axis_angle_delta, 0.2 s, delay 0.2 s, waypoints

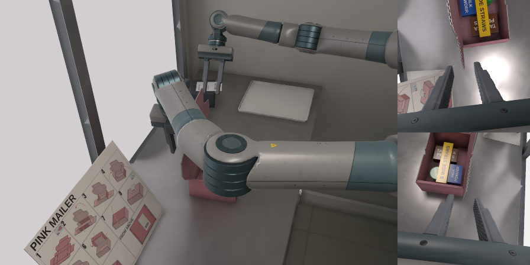R 758 -282 221, -7 60 -79, 99 11 0, 40. L 716 104 254, 2 -21 -98, -99 -11 0, 40. Base. Camera 304 962 1051, 30 -73 -61, -93 -35 -4

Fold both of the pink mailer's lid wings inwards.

right position: -0.3 2.5 -3.2; gripper: 3.0
left position: 0.1 -0.9 -4.0; rotation: -0.46 0.86 -0.24 0.2; gripper: 3.4
base: 0.0 0.0 0.0
